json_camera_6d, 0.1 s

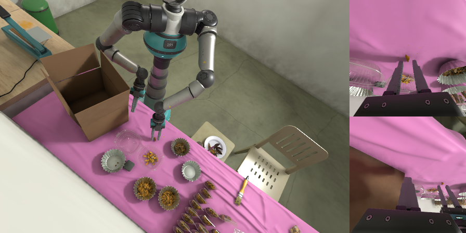R -255 -39 1074, -30 90 33, 95 29 8, 0. L -116 130 1053, -18 77 61, 97 5 23, 25. Camera 1013, 22 -47 -86
{"right": {"position": [-0.255, -0.039, 1.074], "rotation": [0.027, -0.336, 0.942, 0.953, 0.293, 0.077], "gripper": 0.000}, "left": {"position": [-0.116, 0.130, 1.053], "rotation": [-0.148, -0.635, 0.758, 0.973, 0.045, 0.227], "gripper": 0.025}}

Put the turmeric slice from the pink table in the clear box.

{"right": {"position": [-0.255, -0.039, 1.074], "rotation": [0.027, -0.336, 0.942, 0.953, 0.293, 0.077], "gripper": 0.003}, "left": {"position": [-0.119, 0.135, 1.062], "rotation": [-0.147, -0.635, 0.759, 0.973, 0.046, 0.227], "gripper": 0.025}}
